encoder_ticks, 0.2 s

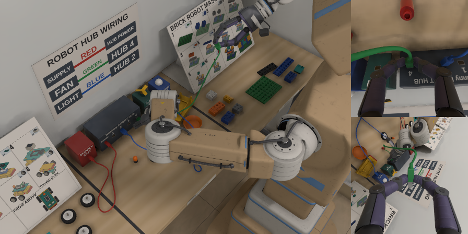R joints 121 26 -84 120 -50 -6 137, 390 37 386, 41 72 -55, 29 47 83, 5, tips 0 -9 145, 0 13 146. L joints 86 32 -105 87 -47 -32 43, 565 240 44, 59 -2 -81, 6 100 2, 8, tips 0 12 145, 0 -12 146. Torso joints 486. Base. Camera -92 805 1152, 40 -47 -78, -76 -65 -1
3422,2344,1096,3411,1485,1983,3602,5,0,-9,145,0,13,146,3021,2412,850,3043,1515,1680,2541,8,0,12,145,0,-12,146,486,0,0,2048

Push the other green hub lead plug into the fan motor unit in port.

3421,2344,1096,3410,1485,1984,3600,0,0,12,133,0,-22,124,3021,2403,852,3019,1522,1689,2530,0,0,-11,133,0,23,124,486,0,0,2048
